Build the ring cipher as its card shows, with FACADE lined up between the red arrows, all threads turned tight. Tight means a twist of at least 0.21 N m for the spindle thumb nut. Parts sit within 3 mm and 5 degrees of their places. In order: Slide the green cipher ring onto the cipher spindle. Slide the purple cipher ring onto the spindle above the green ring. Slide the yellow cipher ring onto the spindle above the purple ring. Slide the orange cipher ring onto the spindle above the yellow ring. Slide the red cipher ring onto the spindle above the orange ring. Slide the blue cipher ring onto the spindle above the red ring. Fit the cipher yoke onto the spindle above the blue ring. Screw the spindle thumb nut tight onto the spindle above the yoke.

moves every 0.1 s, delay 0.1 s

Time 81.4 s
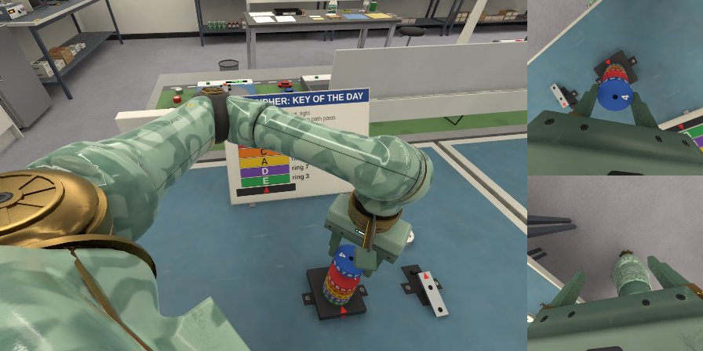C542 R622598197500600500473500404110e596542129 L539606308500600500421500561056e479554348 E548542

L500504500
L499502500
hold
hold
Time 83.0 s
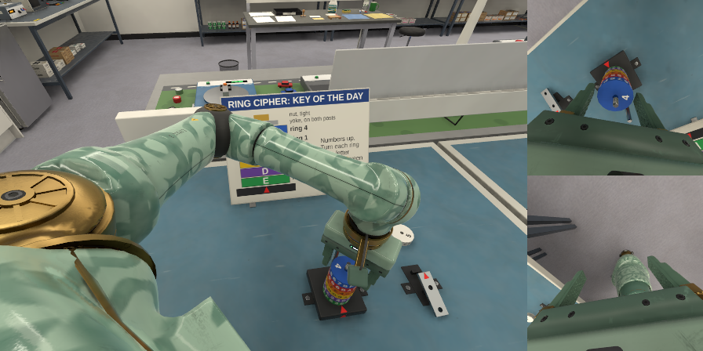C542 R622598197500600500473500404095e596542129 L540617308500600500421500561070e478561346 E548542

R499499500500500500471 L499500500
R499499500
hold
R499500501500501500500 L500497500
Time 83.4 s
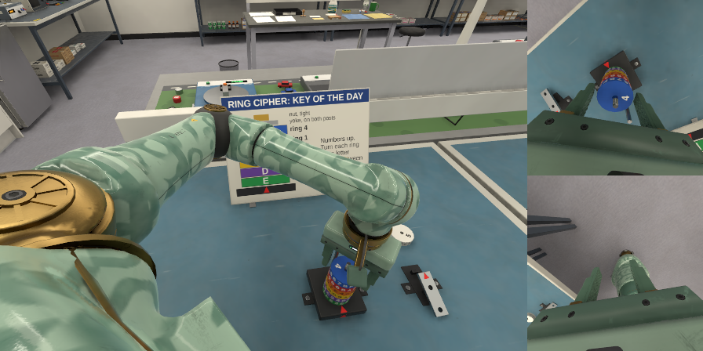C542 R622598197500600500473500404051e596542129 L540617308500600500421500561070e478561346 E548542

R496503511500504501500 L500488500
R492506524501507502500 L499477500
R488509537502511503500 L499467501
R484511547502515504500 L499461504
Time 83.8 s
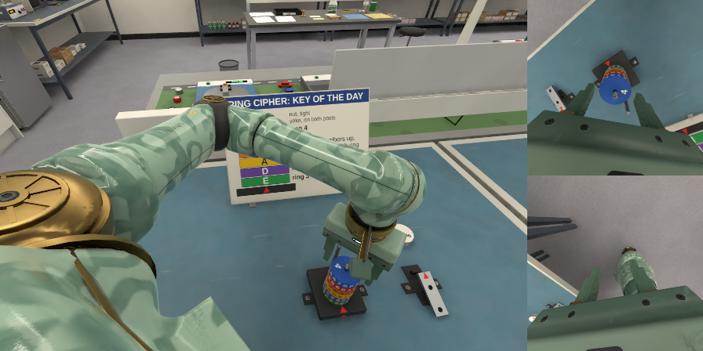C542 R619600204498600501465500406051e599539133 L539610308500600500421500561070e478558347 E548542

R482512551503517505500 L496466519
R482513553504517505500 L491476536
R482513554504517504500 L483486544
R482512554504517504500 L475492543
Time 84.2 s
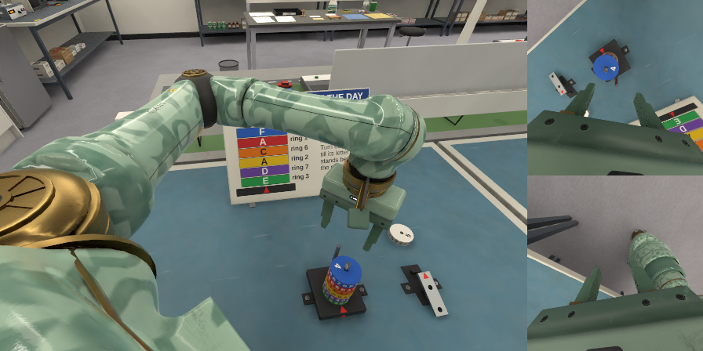C542 R612606227492600505443500418051e610533152 L537597319501600500421500561070e473548350 E548542

R483512554504517504500 L470496541
R483512554505517504500 L466499538
R483513554506518503500 L462500535
R483513554505518503500 L459501531
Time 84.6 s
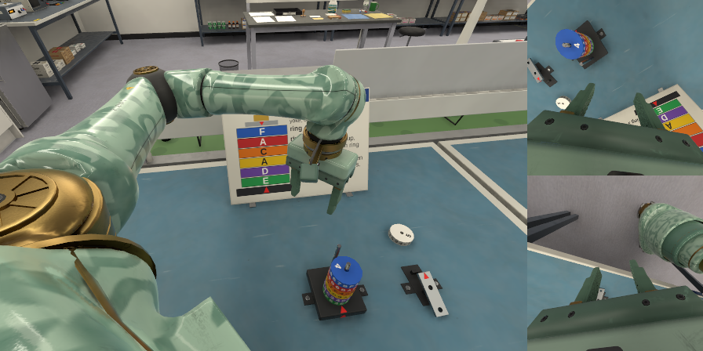C542 R605611251488598513424499435051e617535172 L523595337500600500421500561070e454547351 E548542

R484512554505517503500 L457502528
R484512555506517502500 L456503525
R484512554506517502500 L454503520
R485512554506517502500 L452503516
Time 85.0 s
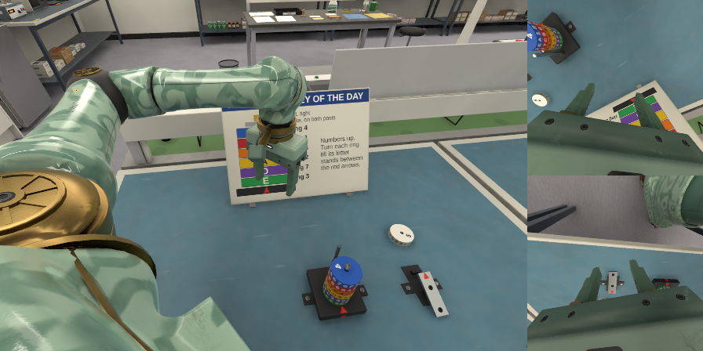C542 R599616272489597521411500455051e617542192 L506596348500600500421500561070e434546347 E548542

R486511551506516501500 L454502510
R487510546506514500500 L459501505
R491507534504511500500 L470500501
R495504521503507500500 L482499499
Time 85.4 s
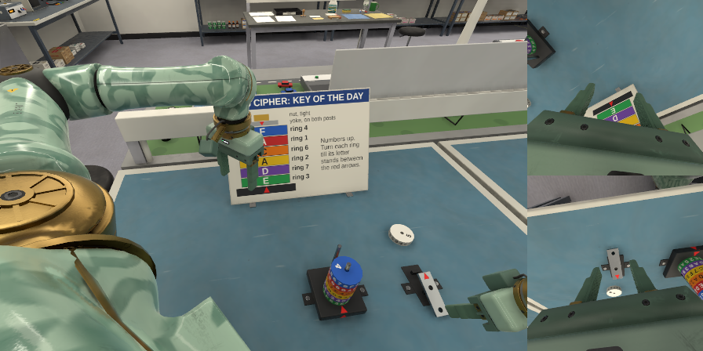C542 R592622294492595531403500477051e613550210 L486597353500600500421500561070e415542338 E548542

R498502510502504500500 L491500499
hold
hold
hold
hold
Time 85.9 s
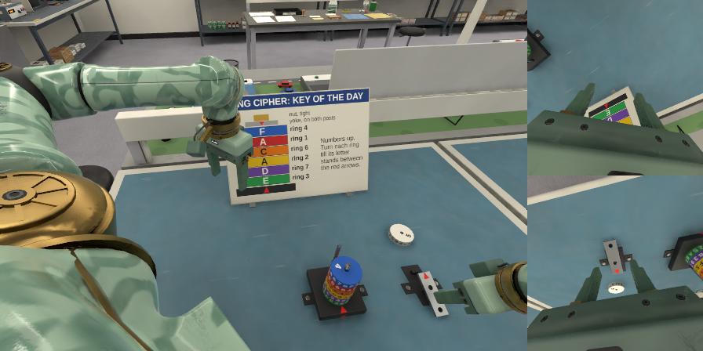C542 R591623300494594533401500484051e611552214 L481598353500600500421500561070e411540335 E548542

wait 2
R501508502
R501517505
R501522507501499500500
R501523507
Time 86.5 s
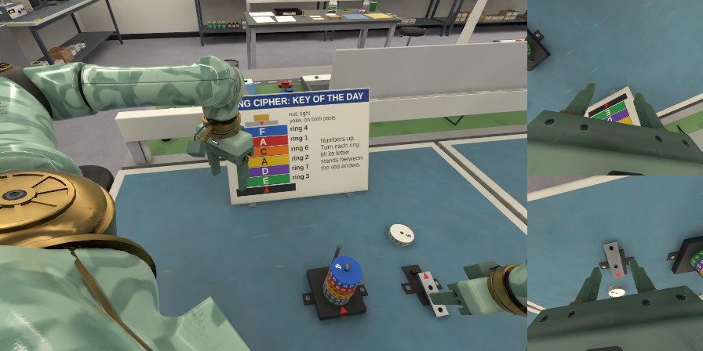C542 R591628302494594534401500484051e610554215 L481597353500600500421500561070e411540336 E548542

R500519505 L500499499
R500514503
R500510502
R499509501
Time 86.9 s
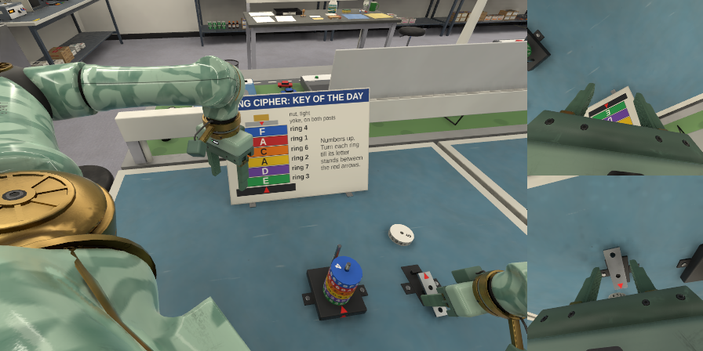C542 R592636304494594534401500483051e607560218 L481597353500600500421500561070e411540336 E548542

R500505501
hold
hold
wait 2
R499499499500500500460
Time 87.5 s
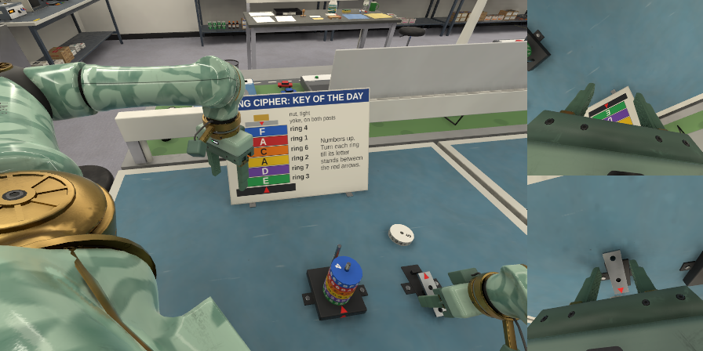C542 R592638304494594534401500483051e606561219 L481597353500600500421500561070e411540336 E548542

R499499499500500500460
R500500500500500500470
hold
R500498500
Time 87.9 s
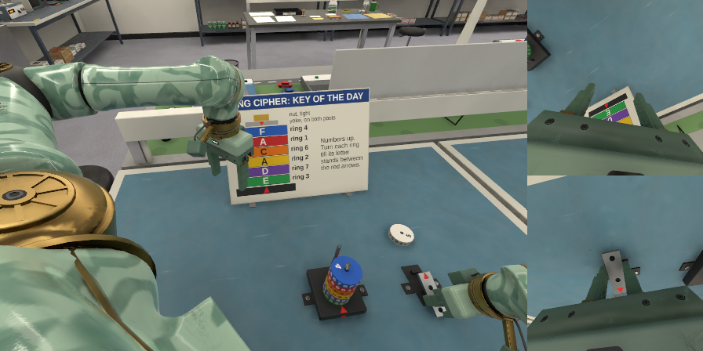C542 R591638304494594534401500483027e606561219 L481597353500600500421500561070e411540336 E548542

R500492500
R500485500
R500480499
R500478499
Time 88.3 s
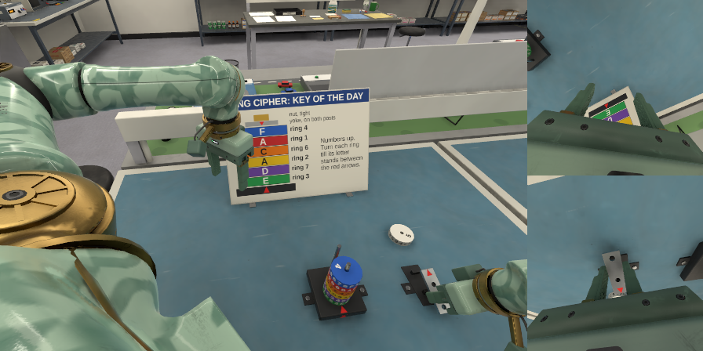C542 R591634304494594534401500483027e607559218 L481597353500600500421500561070e411540336 E548542

R500482500
R499488500
R500494500
hold
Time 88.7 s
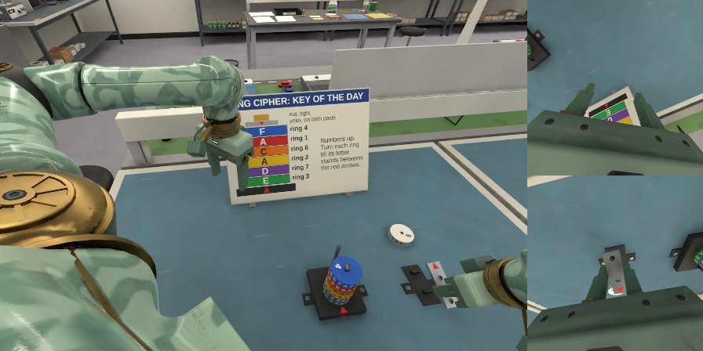C542 R591627304494594534401500483027e608555217 L481597353500600500421500561070e411540336 E548542

hold
B500500501
B501499507
B502497518
B503495531
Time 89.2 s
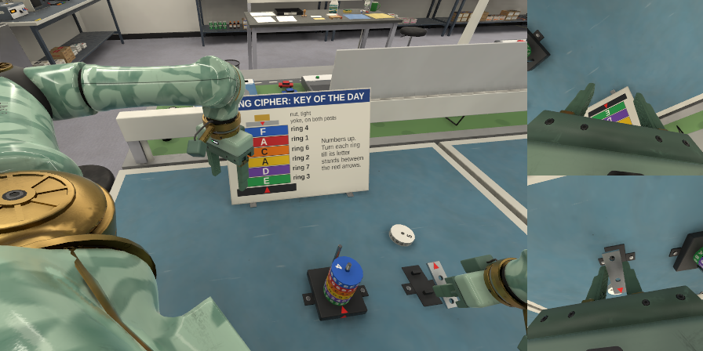C542 R591627304494594534401500483027e609555217 L481597353500600500421500561070e411540336 E548542

B505494543
B507492553
B508491561
B508490568
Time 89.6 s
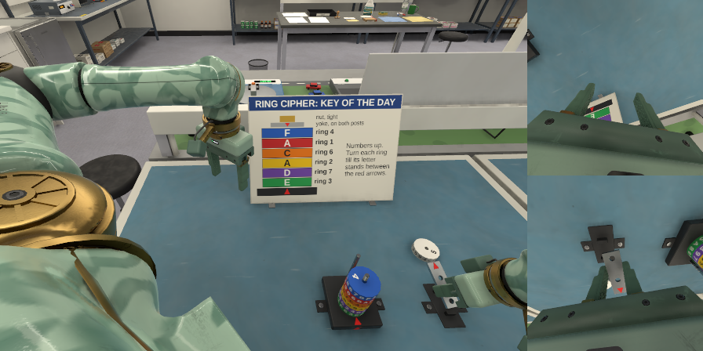C542 R591627304494594534401500483027e609555220 L481597353500600500421500561070e409540334 E548542

B509490572
B509490574
R500499500 B509490574
B508490571
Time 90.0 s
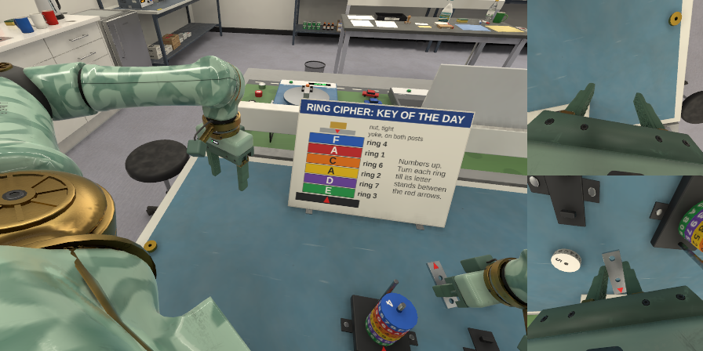C542 R591627304494594534401500483027e609555218 L481597353500600500421500561070e411540336 E548542

B508490565
B507491558
B506493549
B504495538
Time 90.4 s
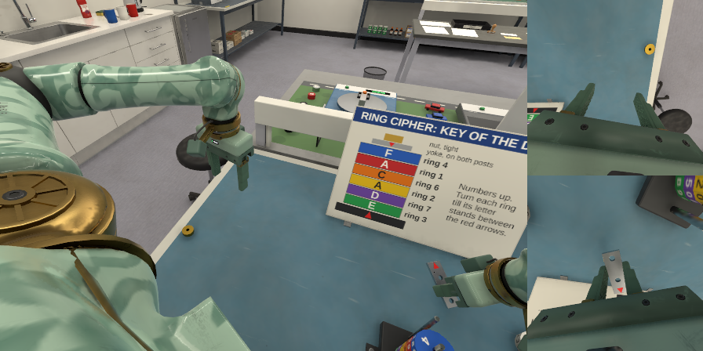C542 R591627304494594534401500483027e609555218 L481597353500600500421500561070e411540336 E548542

B503496526
B502498512
hold
hold
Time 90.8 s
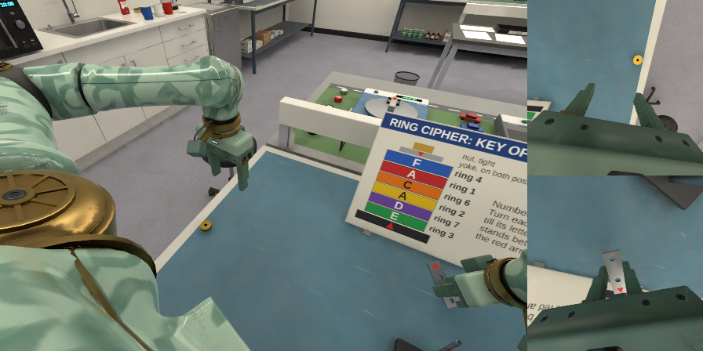C542 R591627304494594534401500483027e609555218 L481597353500600500421500561070e411540336 E548542

hold
R499498499500498500500
R498494496499491500500
R497489493497482499500
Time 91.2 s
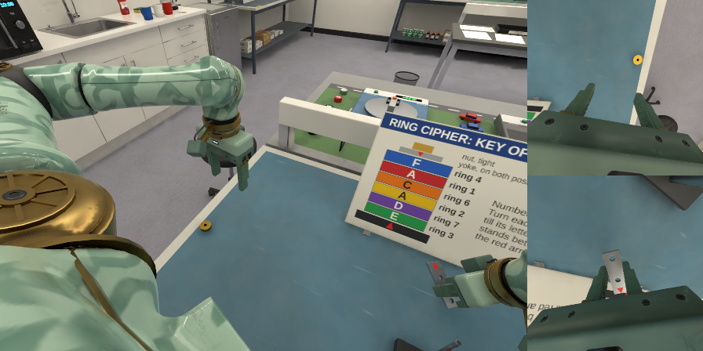C542 R591627304494594534402500483027e609555217 L481597353500600500421500561070e411540336 E548542

R495484488496472498500
R493481484495464497500
R492480482495461497500
R492479481495460496500
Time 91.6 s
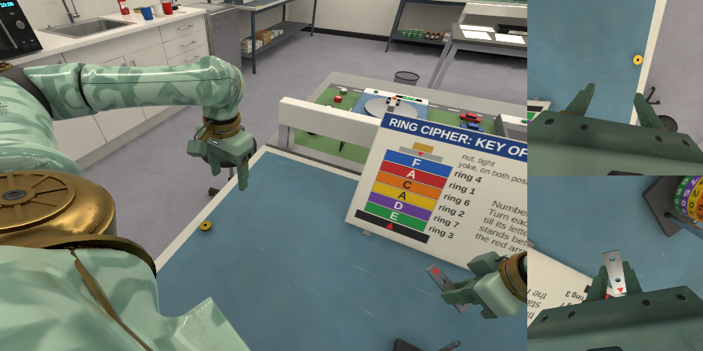C542 R590621300486595527413501451027e610549217 L481597353500600500421500561070e411540335 E548542

R492480480496459496500
R492481479496459495500
R493482478497459494500
R493482478498460494500
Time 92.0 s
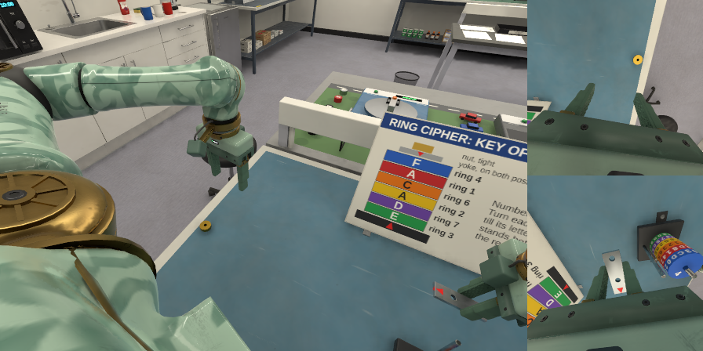C542 R586612291481598508465501406027e610539218 L481597353500600500421500561070e411540336 E548542

R493483478499460495500
R493484478500460495500
R493486478501459494500
R492487478502460495500
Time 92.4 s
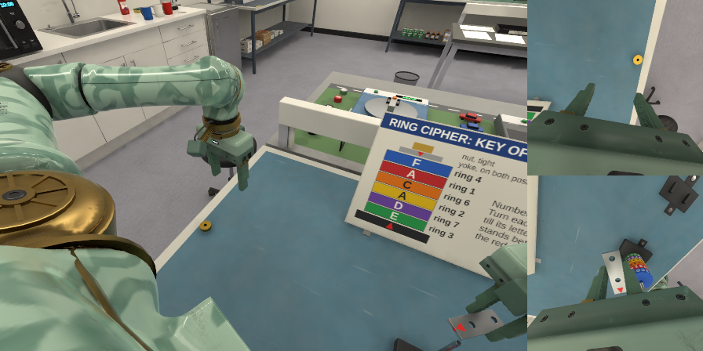C542 R582604281489599498526501403027e610529216 L481597353500600500421500561070e411540336 E548542

R492489478502461496500
R492491479503463496500
R493496483503470497500
R495501488502480498500
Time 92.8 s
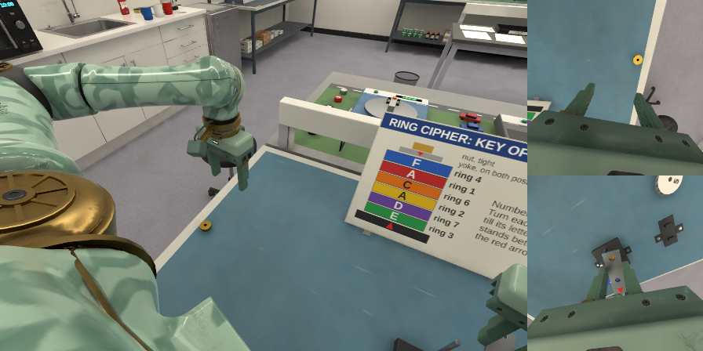C542 R579600272498600498576500435027e610522211 L481597353500600500421500561070e411540336 E548542

R498505493501490499500
R499506498500497500500
hold
R500501500
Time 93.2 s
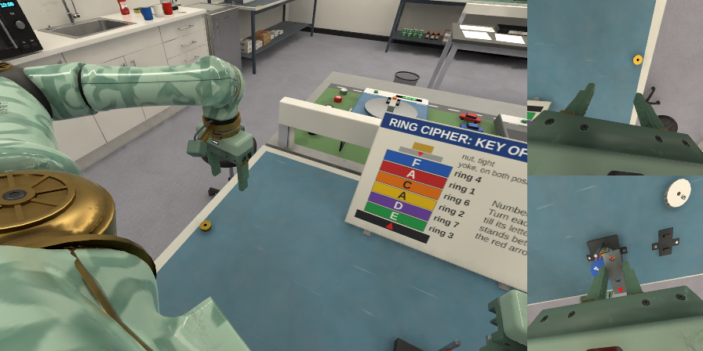C542 R578601268500600500587500451027e611522209 L481597353500600500421500561070e411540336 E548542

hold
hold
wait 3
R491502503
R483504507
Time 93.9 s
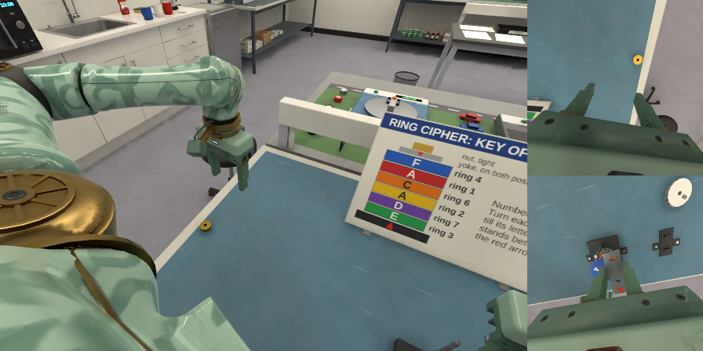C542 R578602268500600500587500451027e611522209 L481597353500600500421500561070e411540336 E548542

R482504509
R485504508
R491505504
R497505500
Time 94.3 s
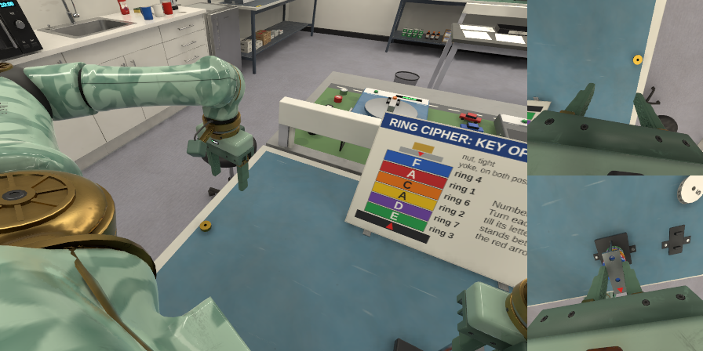C542 R571604272500600499587499451027e609523216 L481597353500600500421500561070e411540335 E548542

R500504499
R500504499
R500505500
R500504500
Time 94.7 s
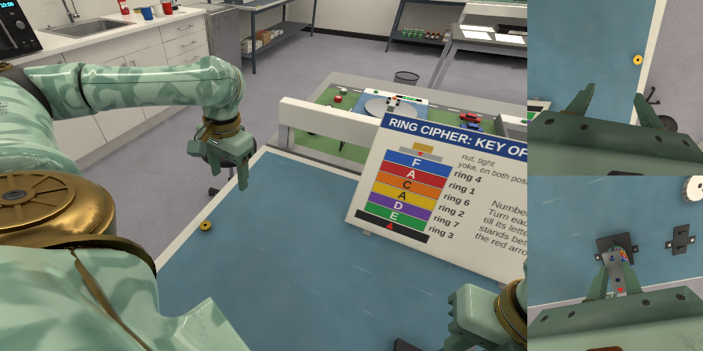C542 R570606272500600500587500451027e608525217 L481597353500600500421500561070e411540336 E548542

hold
R499500499
hold
hold
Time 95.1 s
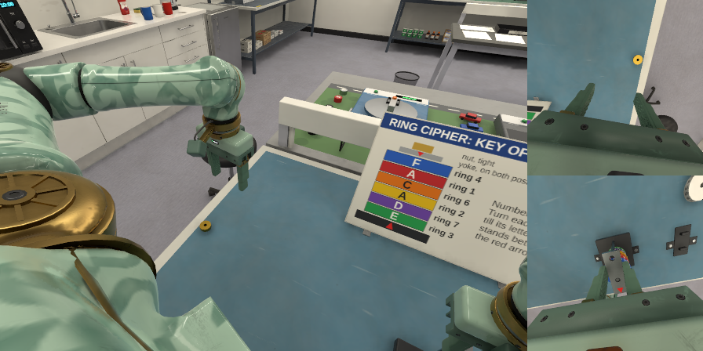C542 R570608272500600500587500451027e608525217 L481597353500600500421500561070e411540336 E548542

R500503500
R500506500
R500507499
R500506499
